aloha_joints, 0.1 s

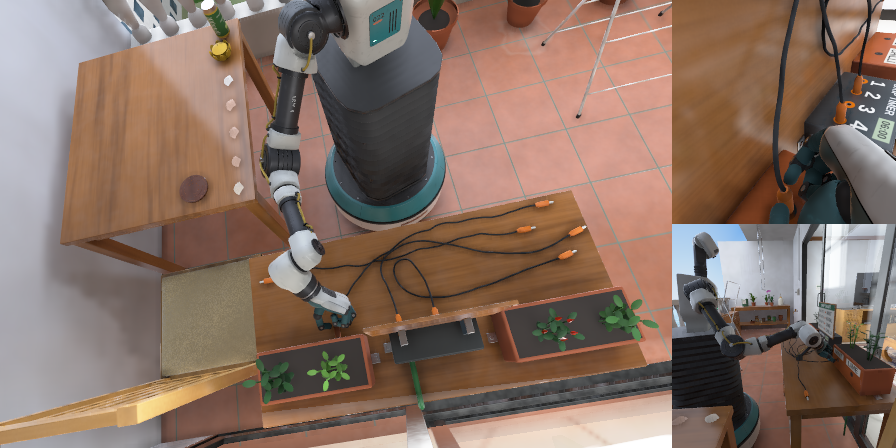R joints 30 38 82 56 -61 -103, 623 -468 46, 68 -40 -62, 30 92 -26, 10, tips 18 30 106, 18 64 108, 7 44 72, -10 40 63, -22 39 56. Torso joints 235. Base. Camera 748 -345 1020, -36 1 -93, 46 87 -17
[0.522, 0.655, 1.438, 0.973, -1.057, -1.801, 0.10, 0.018, 0.030, 0.106, 0.018, 0.064, 0.108, 0.007, 0.044, 0.072, -0.010, 0.040, 0.063, -0.022, 0.039, 0.056, 0.235, 0.000, 0.000, 0.000]

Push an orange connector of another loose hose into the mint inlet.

[0.518, 0.650, 1.444, 0.966, -1.056, -1.797, 0.03, 0.018, 0.035, 0.106, 0.019, 0.059, 0.108, 0.007, 0.044, 0.074, -0.010, 0.040, 0.066, -0.021, 0.039, 0.060, 0.235, 0.000, 0.000, 0.000]
